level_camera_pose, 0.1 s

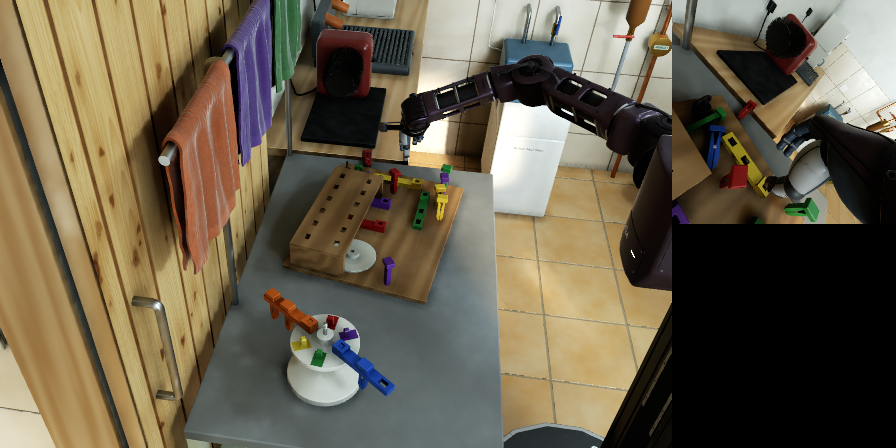R 194 966 1426, 3 100 0, 3 0 100, 35, tips 13 16 104, 20 63 105, 5 63 106, -8 34 56, -18 32 50. Base. Camera 1093, 1 65 76, 100 -2 0
R549742607503600500503500600035t500500500i500500500m500500500r500500500l500500500 B500500500

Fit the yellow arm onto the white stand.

R552749609501600500526500597035
